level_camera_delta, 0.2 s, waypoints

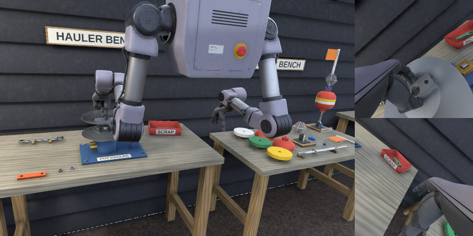R 258 438 1263, 0 100 0, -38 0 92, 96, tips 15 -12 123, 26 105 124, 5 106 125, -16 106 122, -40 102 103. L -323 383 1136, 0 100 0, 36 0 -93, 38, tips 16 -20 124, 23 -73 125, 5 -72 125, -12 -43 56, -28 -41 51. Base. Camera 580, 2 31 95, 100 -8 0

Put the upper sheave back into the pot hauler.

R499500501t500500500 L498504502499501500486t504462486i498520494m500519493r500501500l500501500 B500500500
